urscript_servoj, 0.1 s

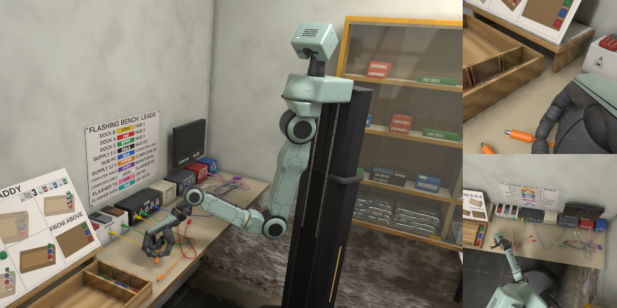R joints 23 1 115 16 -79 19, 573 -93 42, 16 41 -90, 86 -50 -8, 0, tips 22 46 128, 25 64 130, 8 53 81, -13 50 72. Torso joints 604. Base. Camera 895 952 817, -47 -82 -31, -88 47 7
servoj([0.3951, 0.0214, 2.0072, 0.2874, -1.3814, 0.3375])
rq_move(255)
set_thumb([0.022, 0.046, 0.128])
set_index([0.025, 0.064, 0.130])
set_middle([0.008, 0.053, 0.081])
set_ring([-0.013, 0.050, 0.072])
set_torso([0.604])
set_base([0.000, 0.000, 0.0000])

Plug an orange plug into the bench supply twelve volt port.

servoj([0.4490, -0.0086, 2.1348, 0.2029, -1.4493, 0.4724])
set_thumb([0.022, 0.049, 0.127])
set_index([0.026, 0.061, 0.128])
set_middle([0.008, 0.053, 0.079])
set_ring([-0.013, 0.050, 0.071])
set_base([0.000, 0.000, -0.0004])
